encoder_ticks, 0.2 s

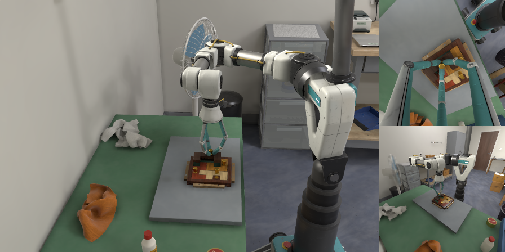R joints 95 44 -85 119 -89 94 147, 418 -103 879, 0 -1 -100, -30 95 0, 8, tips 0 -10 198, 8 5 198, -10 5 198. Torso joints 263. Base. Camera 548 1109 1708, -4 -86 -51, -100 6 -3
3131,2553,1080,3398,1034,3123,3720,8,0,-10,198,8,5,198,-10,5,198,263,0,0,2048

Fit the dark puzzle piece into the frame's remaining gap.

3118,2555,1074,3399,1019,3112,3720,0,0,3,193,-11,-6,190,9,-4,190,263,0,0,2048
